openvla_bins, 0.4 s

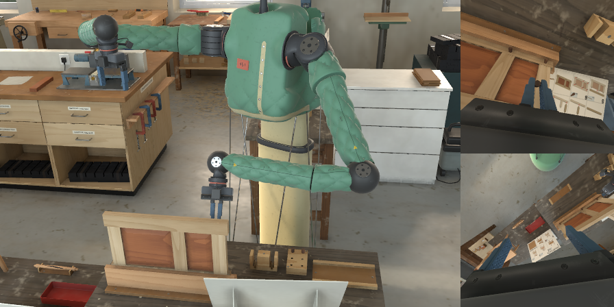R -430 -256 1817, 4 90 44, 82 23 -53, 110. L -52 240 1759, -6 100 -8, 99 5 -10, 11. Base. Camera 1231, -4 -90 -44

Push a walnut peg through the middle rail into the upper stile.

128 128 128 128 128 128 255 67 105 111 75 135 134 1 128 128 128
